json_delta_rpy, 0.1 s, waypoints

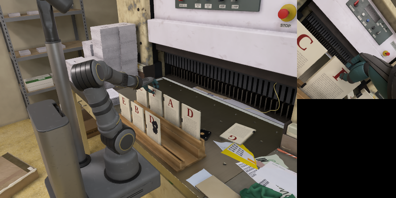R 382 227 1089, 49 0 -87, 87 0 49, 4, tips 13 31 104, 18 47 105, 4 48 105. Base. Camera -235 -703 1565, 48 77 -42, 83 -55 -6

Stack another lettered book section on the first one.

{"arm": {"position": {"x": -0.1, "y": -0.7, "z": 14.7}, "rotation": {"roll": 0.5, "pitch": -0.5, "yaw": 0.0}, "grip": 0.01, "thumb": {"thumb_x": 0.9, "thumb_y": 8.2, "thumb_z": -2.6}, "index": {"index_x": -0.8, "index_y": -5.1, "index_z": -1.3}, "middle": {"middle_x": 0.1, "middle_y": -1.5, "middle_z": 0.1}}, "base": {"forward": 1.0, "left": 0.5, "turn_left": 0.1}}
